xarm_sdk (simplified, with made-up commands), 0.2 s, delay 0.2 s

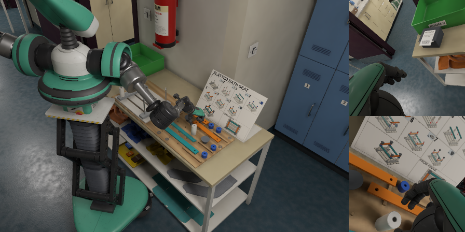R 241 -549 109, 0 0 -100, 67 -74 0, 42, tips 15 18 125, 24 75 125, 6 75 126, -10 40 66, -21 39 59. L 328 378 331, 0 0 -100, -100 -1 0, 96, tips 15 12 123, 21 -106 124, 4 -106 125, -13 -107 122, -28 -104 102. Base. Camera -1022 -634 1220, 75 13 -65, 18 -98 2
right.set_servo_cartesian([240.7, -548.6, 108.9, -180.0, 0.3, 42.1])
right.set_gripper_position(374)
right.move_thumb(14.9, 18.1, 124.6)
right.move_index(23.7, 75.2, 125.3)
right.move_middle(6.2, 75.3, 125.8)
right.move_ring(-10.3, 40.3, 66.0)
right.move_little(-21.2, 39.5, 59.1)
left.set_servo_cartesian([328.4, 378.2, 331.0, 179.7, -0.2, -89.6])
left.set_gripper_position(850)
left.move_thumb(15.1, 12.0, 123.1)
left.move_index(21.1, -105.7, 124.2)
left.move_middle(4.0, -106.2, 125.3)
left.move_ring(-12.5, -106.9, 121.5)
left.move_little(-28.1, -104.4, 102.2)
base.move(0.0, 0.0, 0.0)

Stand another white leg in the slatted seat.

right.set_servo_cartesian([242.2, -544.0, 87.8, -180.1, 0.4, 42.1])
right.move_thumb(15.0, 17.4, 124.6)
right.move_index(23.7, 75.4, 125.2)
right.move_ring(-10.4, 40.3, 65.4)
right.move_little(-21.5, 39.5, 58.4)
left.set_servo_cartesian([328.3, 378.4, 330.8, 179.7, -0.2, -89.5])
